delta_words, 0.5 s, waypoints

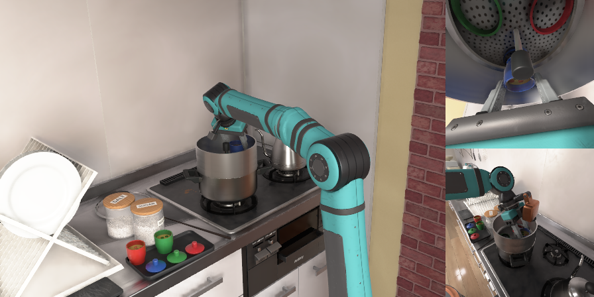R 17 646 1677, 23 87 44, -89 0 45, 56. Camera 1711, -2 37 93, 100 5 0

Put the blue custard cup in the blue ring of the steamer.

R down 20 near 1 close 12
